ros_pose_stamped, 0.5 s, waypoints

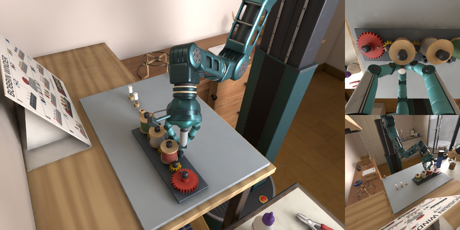R 484 162 1005, 1 0 -100, -50 -87 -1, 9, tips 0 -14 152, 11 6 152, -11 6 151. Base. Camera 761 565 1537, -39 -64 -66, -86 51 1
pose: {position: {x: 0.4838, y: 0.1623, z: 1.0055}, orientation: {x: -0.967, y: 0.256, z: -0.007, w: 0.002}}
gripper: {position: 0.0093}
thumb: {thumb_x: 0.0000, thumb_y: -0.0137, thumb_z: 0.1516}
index: {index_x: 0.0111, index_y: 0.0064, index_z: 0.1515}
middle: {middle_x: -0.0106, middle_y: 0.0061, middle_z: 0.1513}
base: {forward: 0.0000, left: 0.0000, turn_left: 0.000}

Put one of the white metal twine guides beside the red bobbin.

pose: {position: {x: 0.4838, y: 0.1623, z: 0.9964}, orientation: {x: -0.967, y: 0.256, z: -0.007, w: 0.003}}
gripper: {position: 0.0000}
thumb: {thumb_x: 0.0000, thumb_y: -0.0077, thumb_z: 0.1491}
index: {index_x: 0.0025, index_y: 0.0016, index_z: 0.1469}
middle: {middle_x: -0.0019, middle_y: 0.0013, middle_z: 0.1461}
base: {forward: -0.0001, left: 0.0000, turn_left: 0.000}
